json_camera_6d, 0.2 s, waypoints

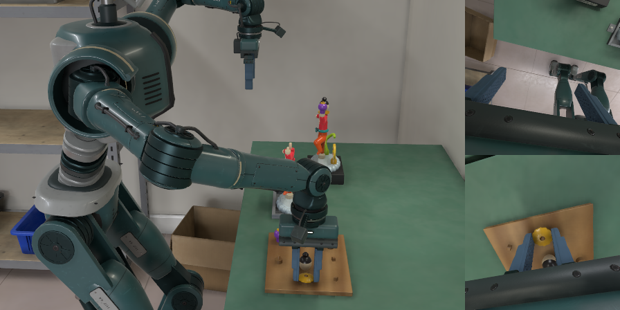R 146 235 1229, 1 93 37, -100 -3 9, 29. L 50 -213 1756, 1 93 37, -8 37 -93, 110. Base. Camera 702, -1 -93 -37
{"right": {"position": [0.146, 0.235, 1.229], "rotation": [-0.094, 0.367, -0.925, -0.996, -0.030, 0.089], "gripper": 0.029}, "left": {"position": [0.050, -0.213, 1.756], "rotation": [0.997, 0.018, -0.076, -0.078, 0.368, -0.926], "gripper": 0.110}, "base": [0.000, 0.000, 0.000]}

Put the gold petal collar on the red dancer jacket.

{"right": {"position": [0.146, 0.216, 1.222], "rotation": [-0.094, 0.368, -0.925, -0.996, -0.028, 0.090], "gripper": 0.000}, "left": {"position": [0.050, -0.213, 1.756], "rotation": [0.997, 0.018, -0.076, -0.078, 0.368, -0.927], "gripper": 0.110}, "base": [0.000, 0.000, 0.000]}
